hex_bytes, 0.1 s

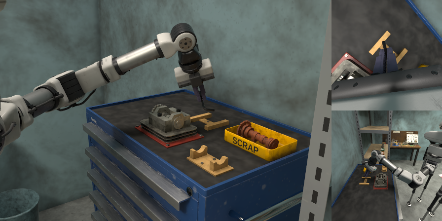R 112 307 1035, 28 88 38, 96 -29 -4, 5. Base. Camera 1357, 0 32 95, 100 1 0

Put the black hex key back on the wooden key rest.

7F97EF83F8137CD724FFF800800800
